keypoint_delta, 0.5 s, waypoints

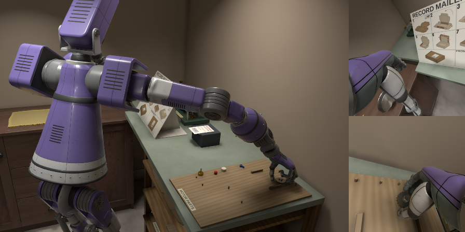R 478 700 1003, 1 100 0, 99 -1 -17, 46, tips 15 16 124, 24 78 126, 6 77 125, -10 40 66. L -342 480 1539, 0 100 0, -34 0 -94, 96, tips 15 12 123, 21 -106 124, 4 -106 125, -13 -107 122. Base. Camera 725, 2 39 92, 100 -4 0

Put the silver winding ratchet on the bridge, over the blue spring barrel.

R500500500513500498488500502t500505500i500491500m500493500r500500499 L500500500 B500500500
